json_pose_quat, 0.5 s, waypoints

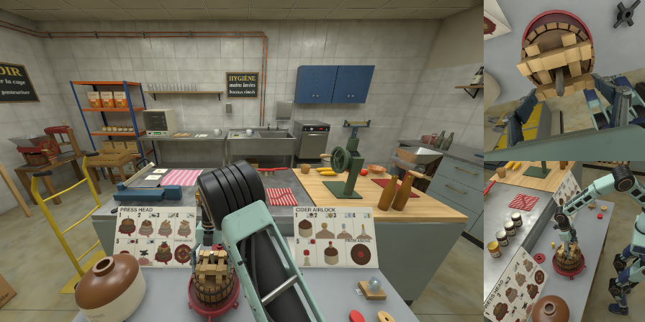R 440 253 194, -25 0 -97, -1 -100 0, 119. Base. Camera 13 135 817, 93 0 -37, 0 -100 0
{"arm": {"position": [0.440, 0.253, 0.194], "rotation": [0.001, 0.992, -0.008, -0.126], "gripper": 0.119}, "base": [0.000, 0.000, 0.000]}

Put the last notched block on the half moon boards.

{"arm": {"position": [0.441, 0.253, 0.190], "rotation": [0.001, 0.992, -0.004, -0.127], "gripper": 0.107}}
